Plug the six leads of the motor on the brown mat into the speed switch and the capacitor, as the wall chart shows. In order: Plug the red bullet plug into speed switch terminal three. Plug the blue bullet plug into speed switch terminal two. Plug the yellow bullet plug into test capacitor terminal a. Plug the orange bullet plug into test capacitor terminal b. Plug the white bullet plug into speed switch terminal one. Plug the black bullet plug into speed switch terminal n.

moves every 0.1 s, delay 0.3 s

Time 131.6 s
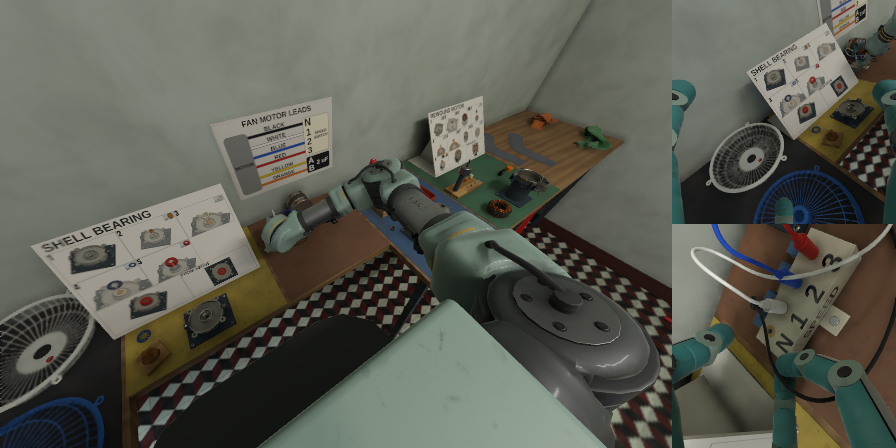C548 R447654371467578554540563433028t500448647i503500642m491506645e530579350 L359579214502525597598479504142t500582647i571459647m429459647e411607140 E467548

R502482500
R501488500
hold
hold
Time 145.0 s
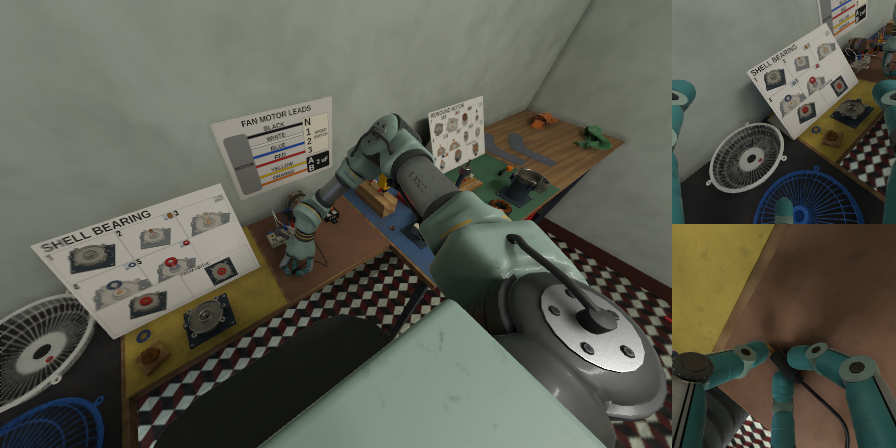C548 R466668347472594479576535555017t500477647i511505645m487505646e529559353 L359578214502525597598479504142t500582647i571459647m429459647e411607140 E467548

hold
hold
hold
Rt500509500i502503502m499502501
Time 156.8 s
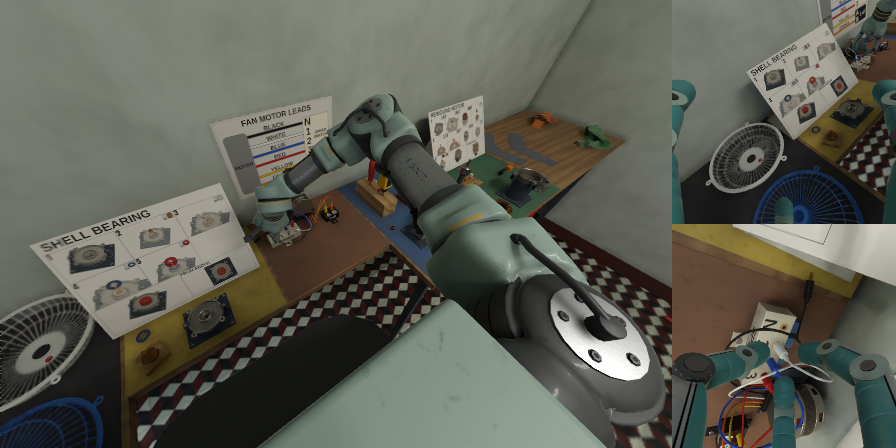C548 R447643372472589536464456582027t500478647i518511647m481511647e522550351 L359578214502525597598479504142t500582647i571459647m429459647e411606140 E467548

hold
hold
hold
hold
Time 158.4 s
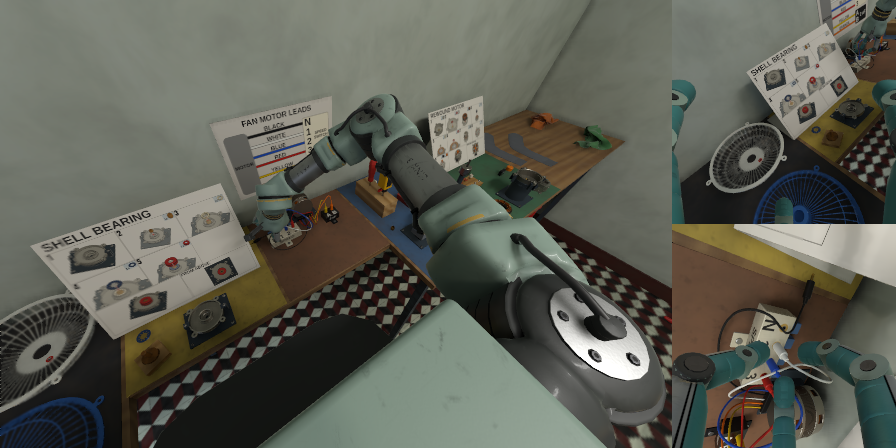C548 R447643372472589535463456582027t500478647i518511647m481511647e522550351 L359578214502525597598479504142t500582647i571459647m429459647e411607140 E467548

hold
hold
hold
R500502497496501501500
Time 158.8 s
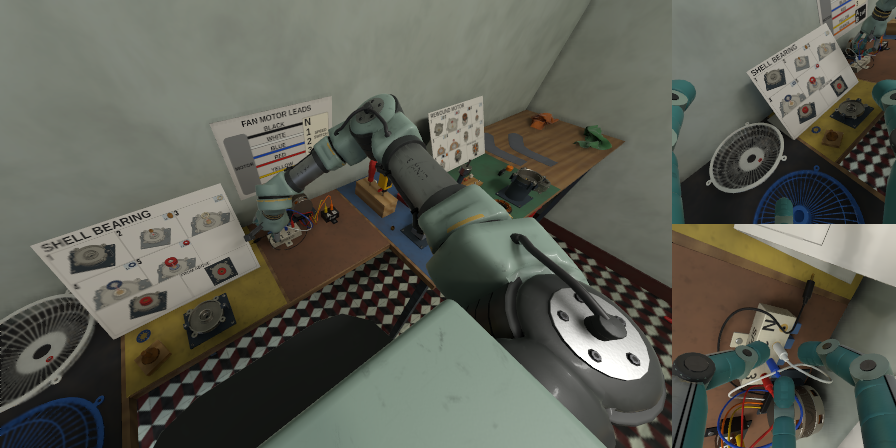C548 R447643372472589535463456582027t500478647i518511647m481511647e522550351 L359578214502525597598479504142t500582647i571459647m429459647e411607140 E467548

R498507494492502501500
R495514492488503501500
R494520491486504501500
R494526491487504501500
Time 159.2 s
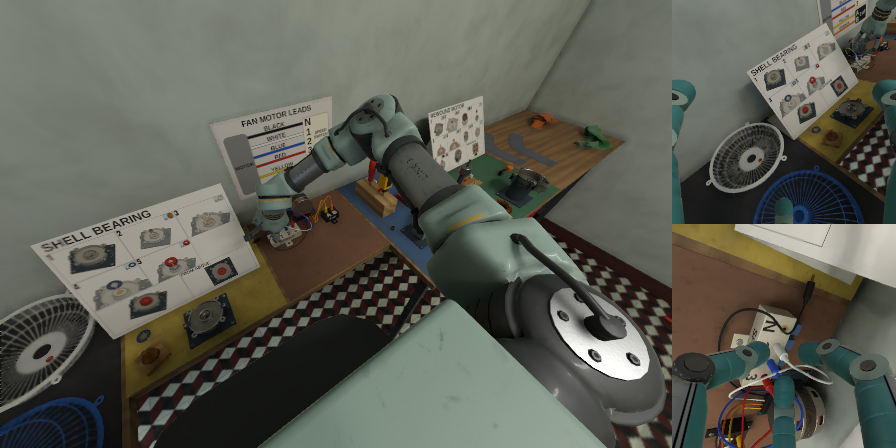C548 R447644371472590533464459584027t500478647i518511647m481511647e522551351 L359578214502525597598479504142t500582647i571459647m429459647e411607140 E467548

R496530493489503501500
R498530495492502501500
R500528497495501500500
R501524498497501500500
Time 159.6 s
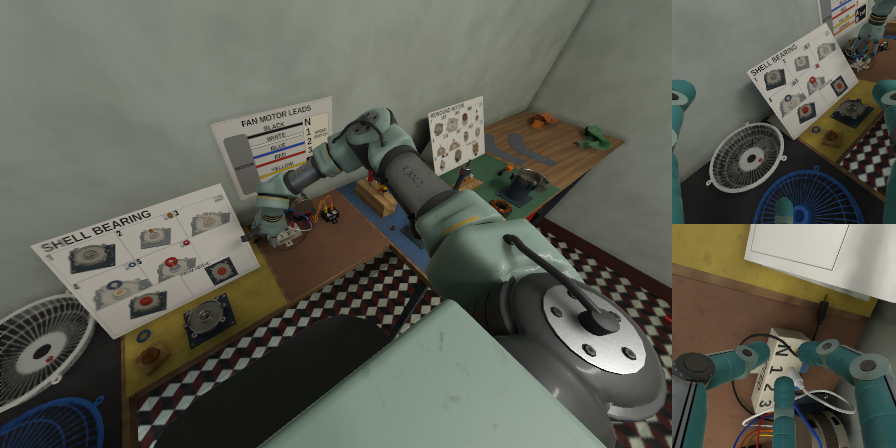C548 R445652368473594521468471590027t500478647i518511647m481511647e520558351 L359578214502525597598479504142t500582647i571459647m429459647e411607140 E467548

R501519499
R501512499
hold
hold
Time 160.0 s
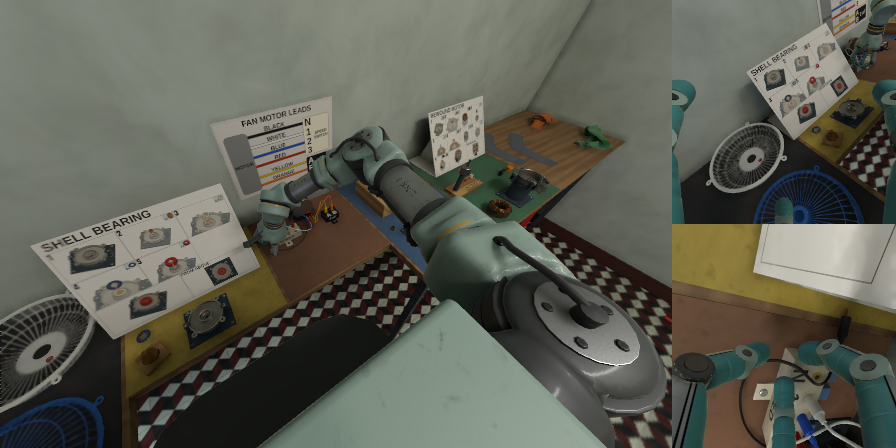C548 R444660367473595516469475592027t500478647i518511647m481511647e519565350 L359578214502525597598479504142t500582647i571459647m429459647e411607140 E467548

hold
hold
Rt500497500i489493498m511493498
hold
Ri489493497m511493497
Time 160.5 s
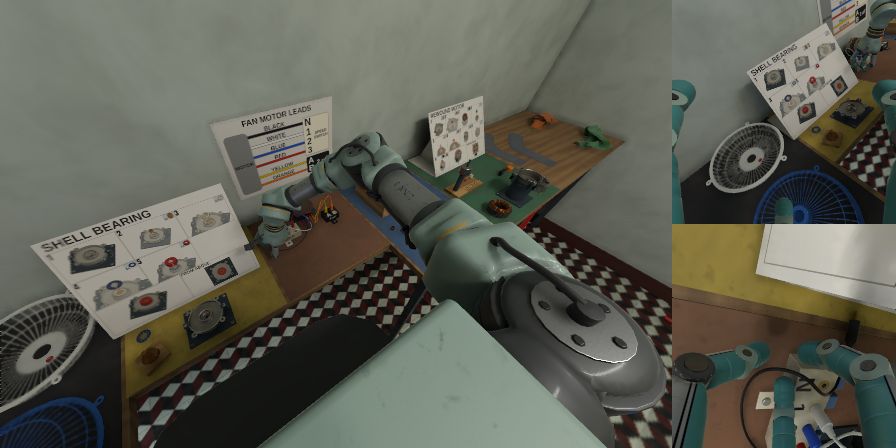C548 R444662367473595516469475592027t500478647i518511647m481511647e518566350 L359578214502525597598479504142t500582647i571459647m429459647e411607140 E467548

Ri489494496m511494496
hold
hold
hold
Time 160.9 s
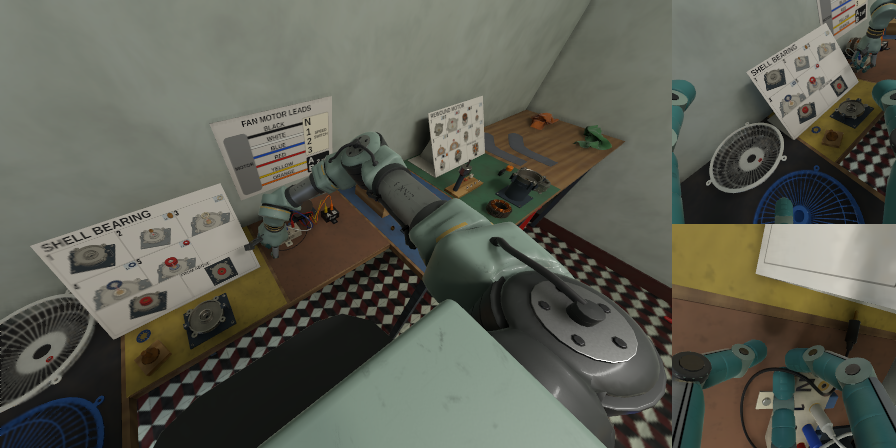C548 R444662367473595516469475592011t500476647i507503644m493504644e518566350 L359578214502525597598479504142t500582647i571459647m429459647e411607140 E467548

hold
hold
R501494500
R501489500
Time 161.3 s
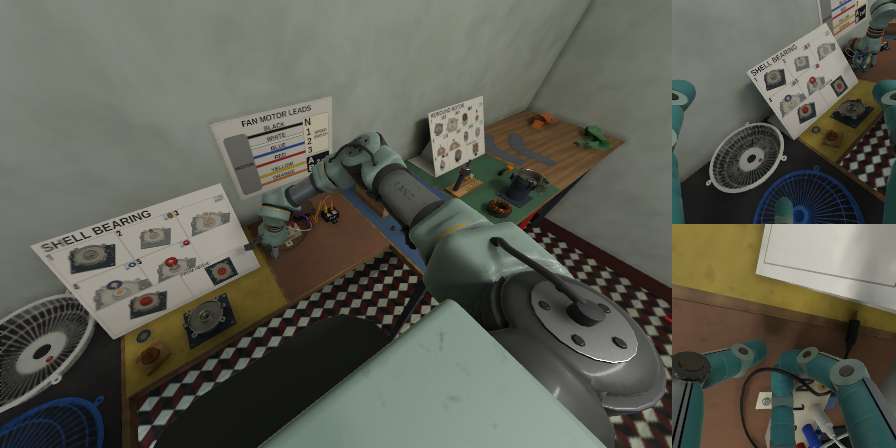C548 R444662367473595516469475592008t500476647i505501644m494502644e518566350 L359578214502525597598479504142t500582647i571459647m429459647e411607140 E467548

R501482499
R502477498
R502471497
R502465497
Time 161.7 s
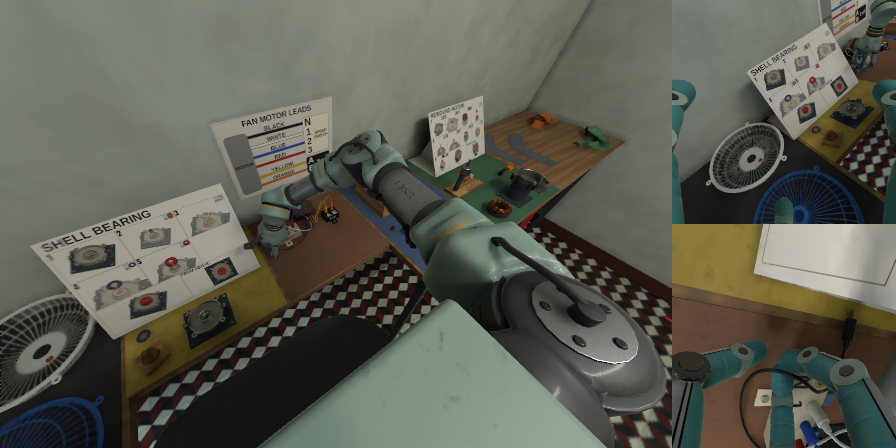C548 R444660367473595516469475592009t500476647i506501644m494502644e519564350 L359578214502525597598479504142t500582647i571459647m429459647e411607140 E467548

R503462495
R504460492
R507462488
R509464484
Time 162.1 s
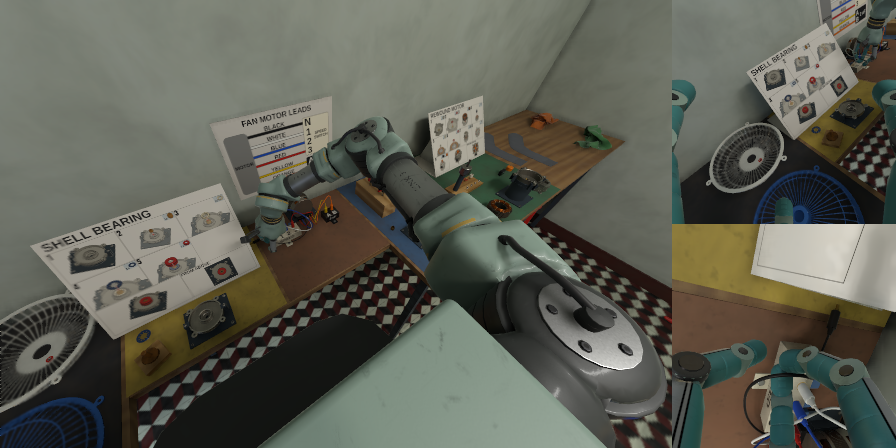C548 R444650367473595516469475592009t500476647i506501644m494502644e521557351 L359578214502525597598479504142t500582647i571459647m429459647e411607140 E467548

R513469479
R516475474
R521483471
R524490469
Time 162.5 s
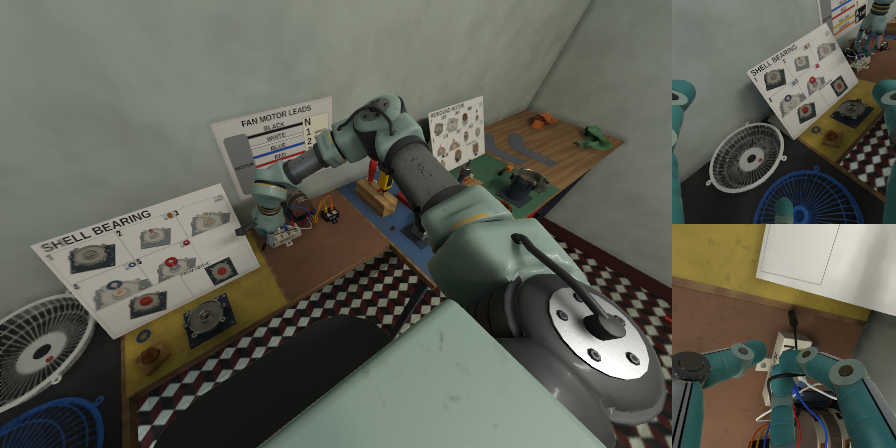C548 R447639362473595517469475592009t500476647i505501644m493502645e525548352 L359578214502525597598479504142t500582647i571459647m429459647e411607140 E467548

R527497469
R528502471
R527506474
R525507478
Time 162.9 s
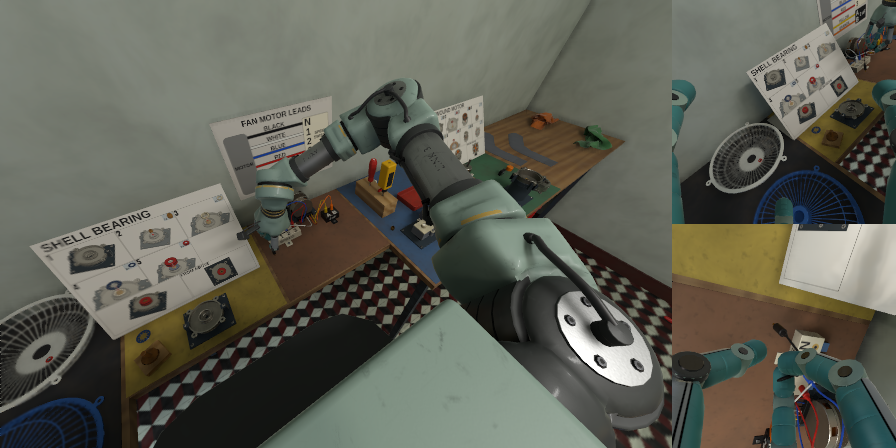C548 R453635353473595517469475592009t500476647i503500643m492506646e530543352 L359578214502525597598479504142t500582647i571459647m429459647e411606140 E467548

R520507482
R516505486m509491494
R511503489
hold
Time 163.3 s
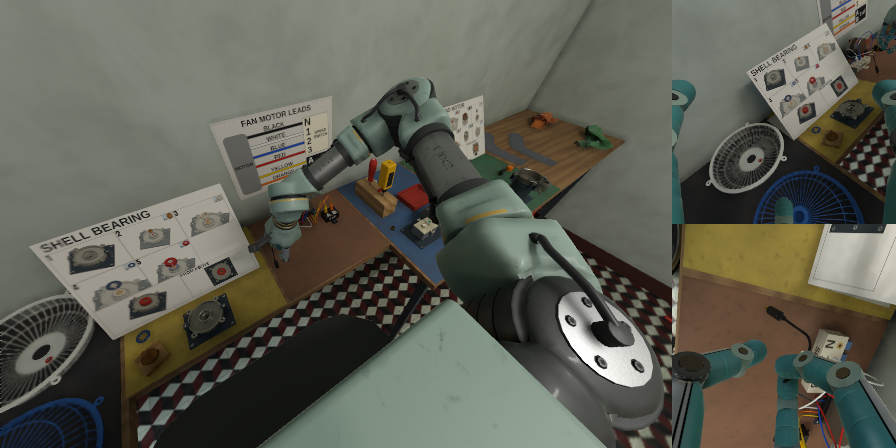C548 R461638347472595517469475592010t500476647i501500642m490510647e535544352 L359578214502525597598479504142t500582647i571459647m429459647e411606140 E467548

hold
hold
hold
hold
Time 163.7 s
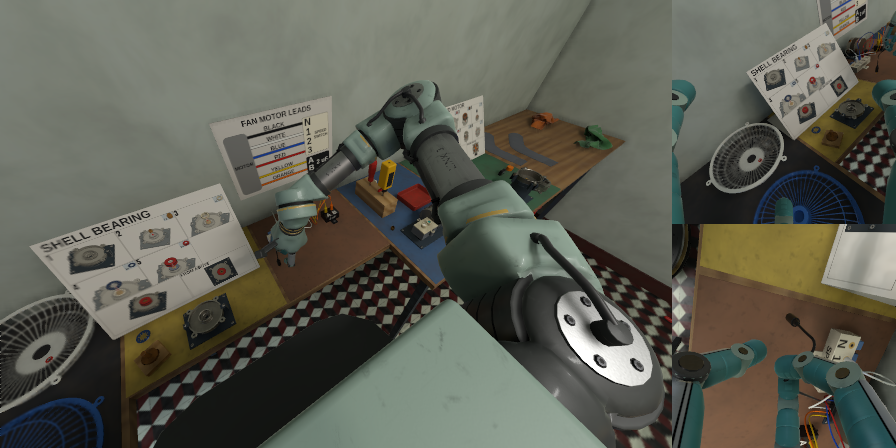C548 R464639345473595517469475592010t500476647i501500642m491510647e537545353 L359578214502525597598479504142t500582647i571459647m429459647e411606140 E467548

hold
hold
hold
hold
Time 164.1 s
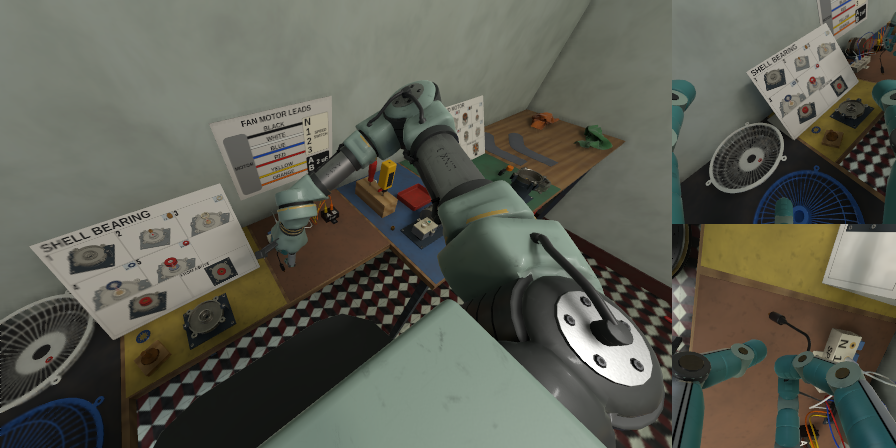C548 R464639345473595516469475592010t500476647i501500642m491510647e537545353 L359578214502525597598479504142t500582647i571459647m429459647e411606140 E467548

hold
hold
hold
hold
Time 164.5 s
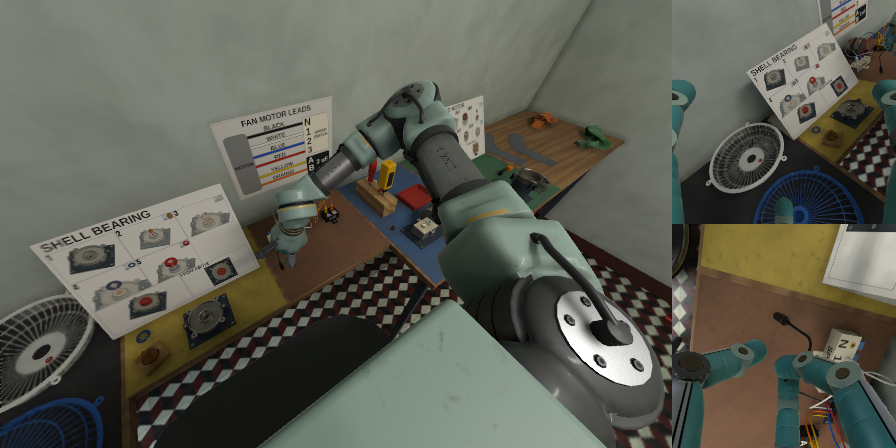C548 R464639345473595516469475592010t500476647i501500642m491510647e537545353 L359578214502525597598479504142t500582647i571459647m429459647e411606140 E467548

hold
R503501498
R506505499
R509510501
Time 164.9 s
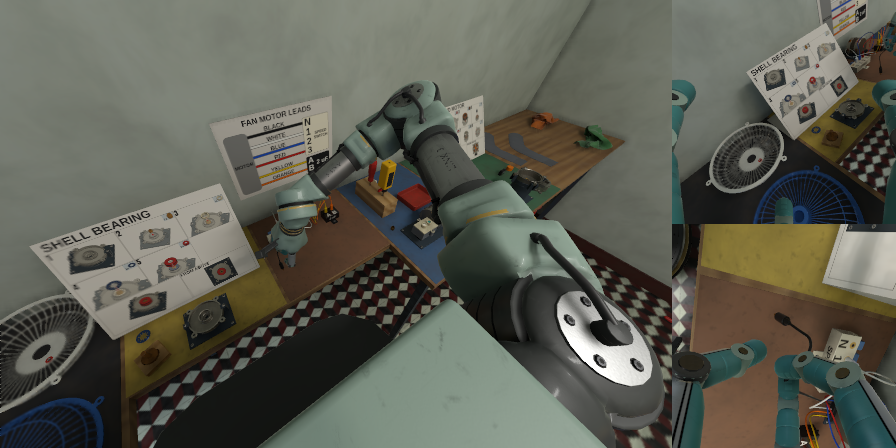C548 R464639345473595516469475592010t500476647i501500642m491510647e537545353 L359578214502525597598479504142t500582647i571459647m429459647e411606140 E467548

R512514502500499500500
R514518504500498500500i500501500
R516520505500497500500
R517522506500496500500e516518502
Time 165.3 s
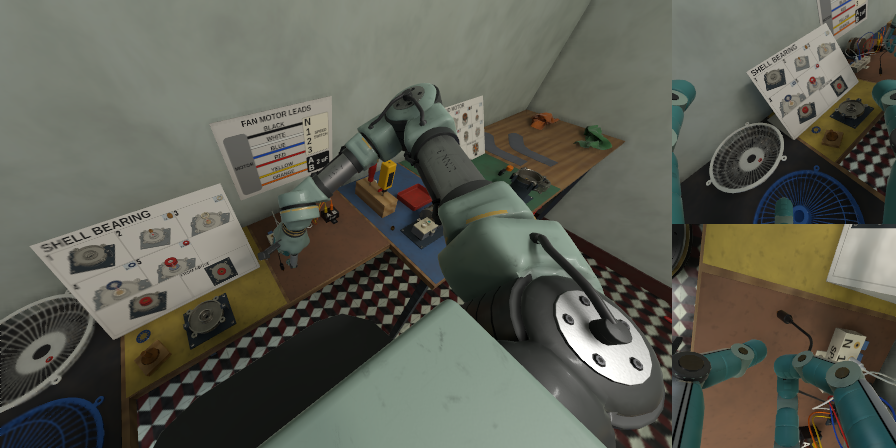C548 R466641345473595516469475592009t500476647i501498641m492507646e538547354 L359578214502525597598479504142t500582647i571459647m429459647e411606140 E467548

R517522505500495500500e519523502
R518521505500494500500
R518520506500492501500
R519519506500491501500e520517499
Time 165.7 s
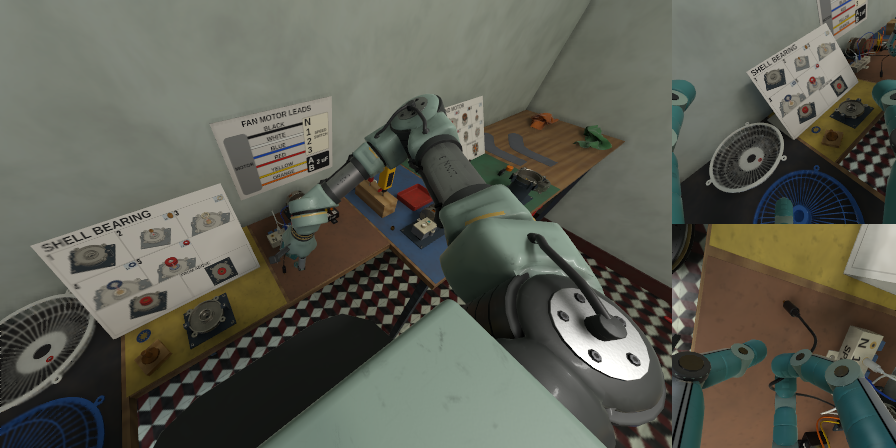C548 R470649347472595515465476591009t500476647i501497640m493506646e543553354 L359579214502525597598479504142t500582647i571459647m429459647e411607141 E467548

R520519507500490500500e521519498
R520518507500491500500e521517498
R520517508500491500500e522517497
R521517509500491500500e522515497
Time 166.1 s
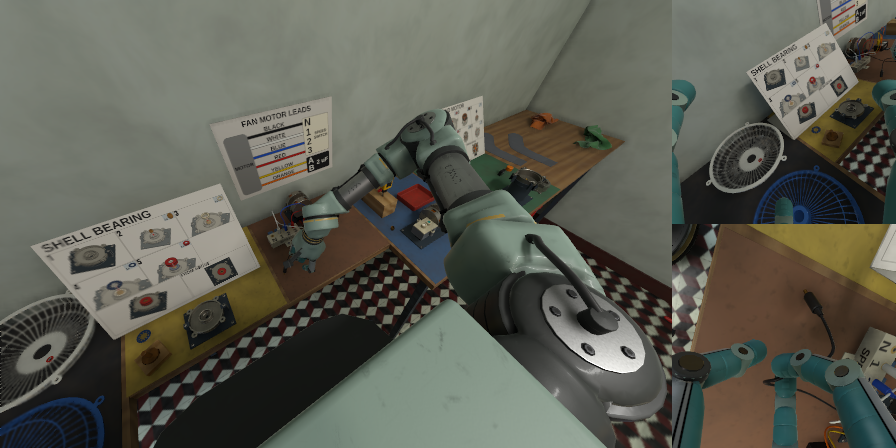C548 R476655349471595512457475587009t500476647i501497640m493506646e549559354 L359579214502525597598479504142t500582647i571459647m429459647e411607141 E467548

R521515509500491500500e521514496
R521513510500493500500e517507497
R520510509500494501500e515504497
R518508508500496501500e513505497
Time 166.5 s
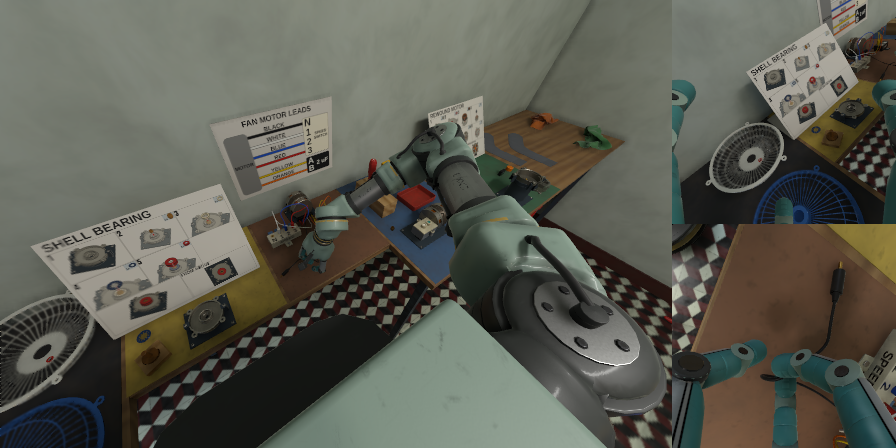C548 R482661352470595509449476582009t500476647i501497640m493506646e556564353 L359578214502525597598479504142t500582647i571459647m429459647e411607140 E467548

R515506506500497500500e513506497
R510503504e508504498
hold
hold
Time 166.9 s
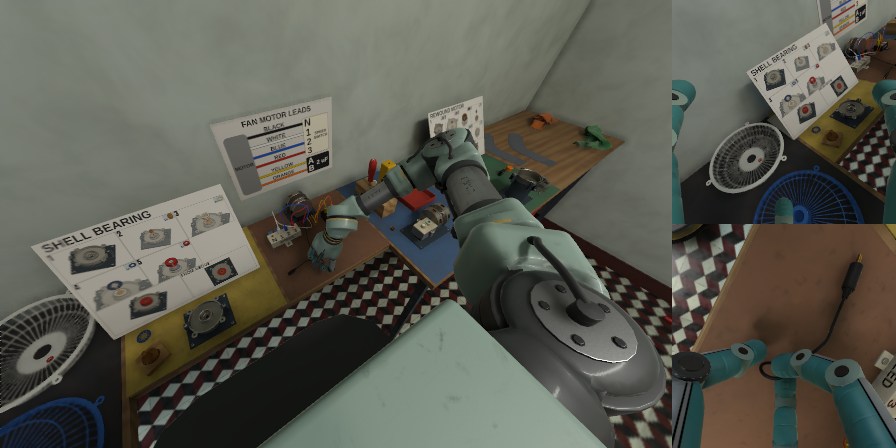C548 R487664355469595507444475579009t500476647i501497640m493506646e561565352 L359579214502525597598479504142t500582647i571459647m429459647e411607140 E467548

hold
hold
hold
hold
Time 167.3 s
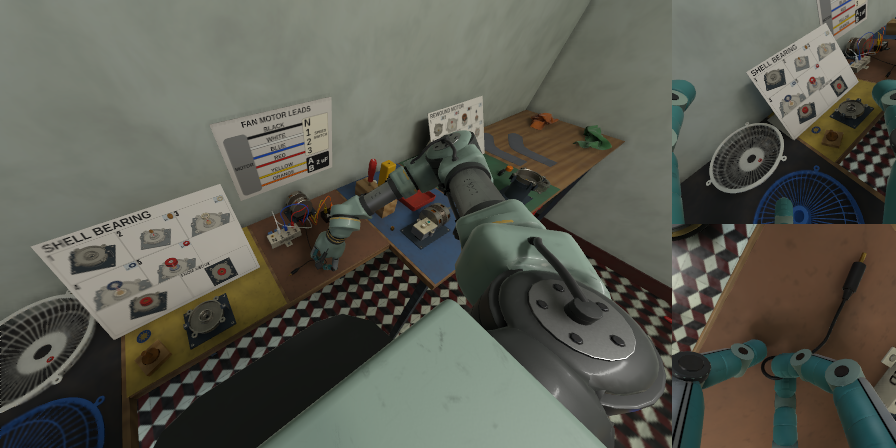C548 R488665355469595507444476579009t500476647i501497640m493506646e562566352 L359579214502525597598479504142t500582647i571459647m429459647e411607140 E467548

hold
hold
hold
hold
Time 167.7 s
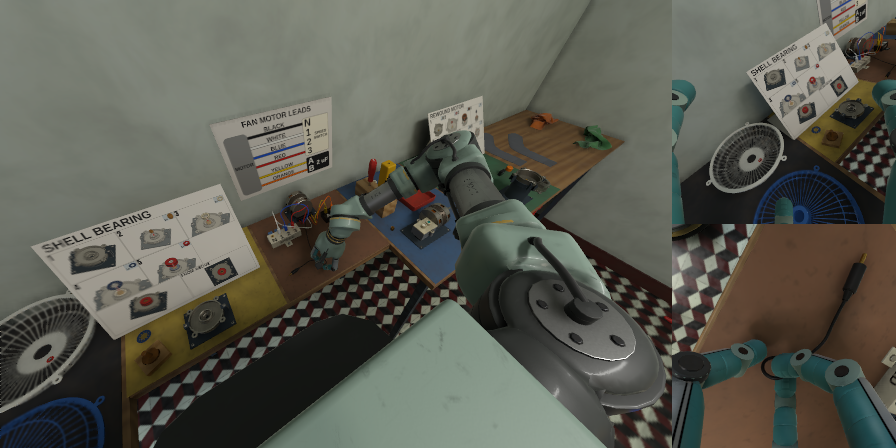C548 R488665355469595507444476579009t500476647i501497640m493506646e562566352 L359579214502525597598479504142t500582647i571459647m429459647e411607141 E467548

hold
hold
hold
hold
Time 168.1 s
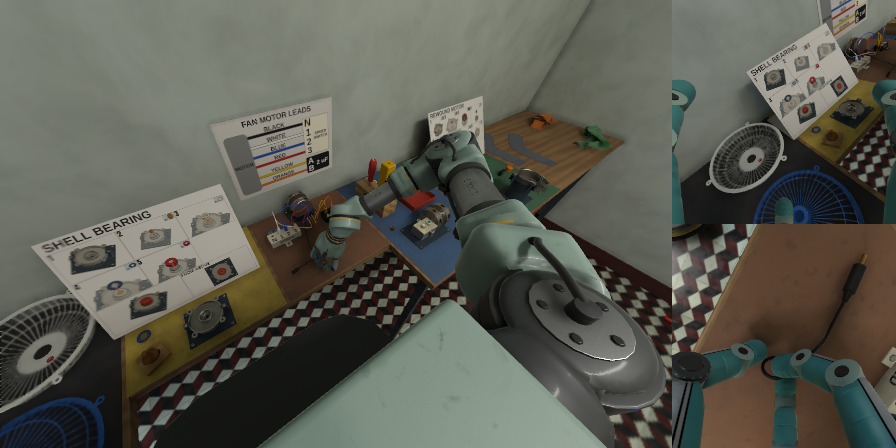C548 R488665355469595507444476579009t500476647i501497640m493506646e562566352 L359579214502525597598479504142t500582647i571459647m429459647e411607140 E467548

hold
hold
R501500499t500503500i520516507m487506501
R501501499i524519507m484507501
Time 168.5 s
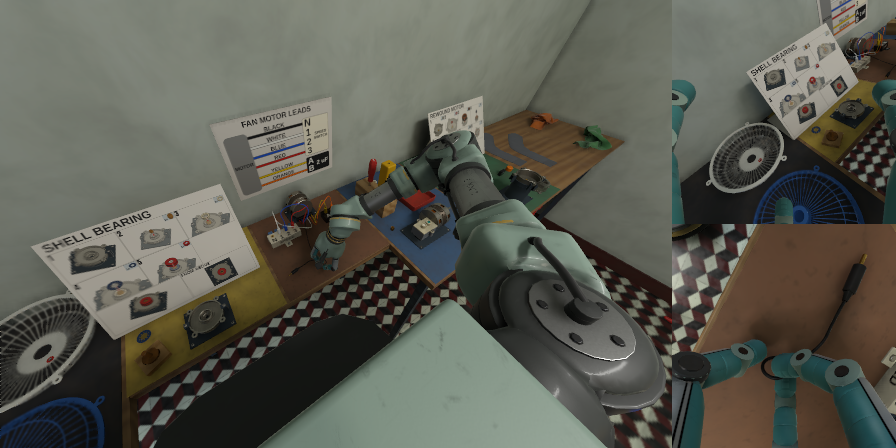C548 R488665355469595507444476579009t500476647i501497640m493506646e562566352 L359579214502525597598479504142t500582647i571459647m429459647e411607140 E467548

R501502499i524518506m484507501
R501501500i507505502m494503501
R501499500i498498500m501500500
R501496500i494496499
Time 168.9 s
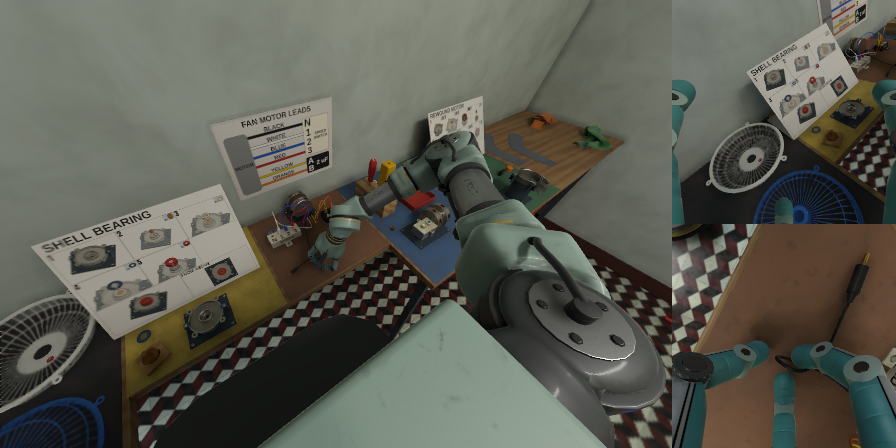C548 R488666355469595507444476579030t500478647i521513647m480511646e562566352 L359579214502525597598479504142t500582647i571459647m429459647e411607141 E467548

R501490500i496497499
R501485499
R501479499499501500500
R500476499497504500500
